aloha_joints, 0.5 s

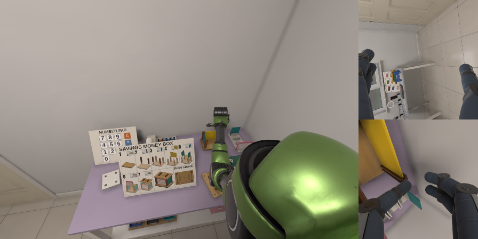R joints 44 31 83 -10 -108 -6, 536 -706 156, 45 -57 -69, 60 -39 70, 20, tips 0 -19 146, 12 18 147, -12 18 147. L joints 36 -7 135 0 -104 -1, 446 487 201, 73 53 -44, -36 -26 -90, 126, tips 0 75 145, 12 -74 147, -12 -74 147. Torso joints 578. Base. Head -35 40. Camera 103 -50 834, 63 -44 -64, -57 -82 0
[0.634, -0.129, 2.362, 0.000, -1.819, -0.009, 1.00, 0.000, 0.075, 0.145, 0.012, -0.074, 0.147, -0.012, -0.074, 0.147, 0.772, 0.539, 1.448, -0.169, -1.880, -0.097, 0.16, 0.000, -0.019, 0.146, 0.012, 0.018, 0.147, -0.012, 0.018, 0.147, 0.578, 0.000, 0.000, 0.000, -0.612, 0.692]

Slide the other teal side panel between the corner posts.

[0.634, -0.128, 2.362, 0.000, -1.819, -0.008, 1.00, 0.000, 0.075, 0.145, 0.012, -0.074, 0.147, -0.012, -0.074, 0.147, 0.999, 0.734, 1.161, 0.564, -1.887, 0.561, 0.16, 0.000, -0.019, 0.145, 0.012, 0.018, 0.147, -0.012, 0.018, 0.147, 0.578, 0.000, 0.000, 0.000, -0.611, 0.693]
